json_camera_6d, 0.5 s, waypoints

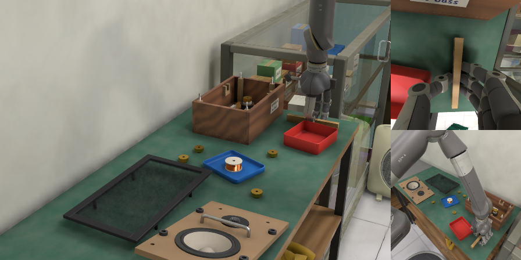R 391 -37 1677, 4 88 47, 48 -43 77, 11, tips 0 -17 175, 30 17 178, 0 17 178, -30 17 178. Base. Camera 683, -1 -91 -41
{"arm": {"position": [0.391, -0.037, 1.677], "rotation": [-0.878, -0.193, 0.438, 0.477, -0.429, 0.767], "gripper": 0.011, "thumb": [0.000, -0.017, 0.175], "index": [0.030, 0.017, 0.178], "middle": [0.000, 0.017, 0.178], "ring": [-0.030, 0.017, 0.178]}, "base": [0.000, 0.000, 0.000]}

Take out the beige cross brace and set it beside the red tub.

{"arm": {"position": [0.391, -0.036, 1.677], "rotation": [-0.878, -0.194, 0.438, 0.477, -0.430, 0.766], "gripper": 0.028, "thumb": [0.000, -0.029, 0.176], "index": [0.030, 0.027, 0.178], "middle": [0.000, 0.026, 0.178], "ring": [-0.030, 0.026, 0.178]}, "base": [0.000, 0.000, 0.000]}
